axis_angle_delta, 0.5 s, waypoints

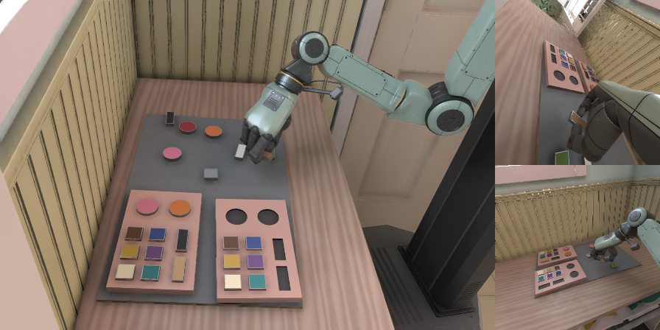R 533 -38 52, 12 -5 -99, 72 69 5, 6, tips 22 37 128, 24 72 130, 8 53 78, -13 50 70. Camera 782 713 706, -21 -73 -65, -98 20 9

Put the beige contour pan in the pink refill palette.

position: 1.1 11.3 0.7; rotation: 0.19 -0.09 -0.98 19.4; gripper: 0.0; thumb: 0.0 0.4 -0.1; index: 0.1 -0.4 -0.2; middle: 0.0 0.0 0.0; ring: -0.1 0.0 -0.1
